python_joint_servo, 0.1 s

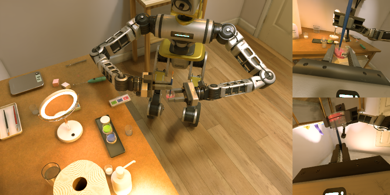R joints 70 41 -65 90 -25 56 -76, 455 -11 939, -17 98 -3, -99 -17 0, 7. L joints 54 49 -69 116 137 -10 109, 447 -4 866, 34 -94 0, -94 -34 0, 40. Torso joints 220. Base. Camera 1212 58 1706, -65 -15 -75, -22 98 0
right.servo_j([1.214, 0.708, -1.143, 1.573, -0.434, 0.980, -1.328])
right.gripper.move(0.007)
left.servo_j([0.942, 0.860, -1.196, 2.018, 2.394, -0.169, 1.909])
left.gripper.move(0.040)
torso.move(0.220)
base.move(0.000, 0.000, 0.000)

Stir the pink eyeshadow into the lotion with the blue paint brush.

right.servo_j([1.215, 0.695, -1.147, 1.584, -0.442, 0.958, -1.321])
right.gripper.move(0.000)
left.gripper.move(0.030)
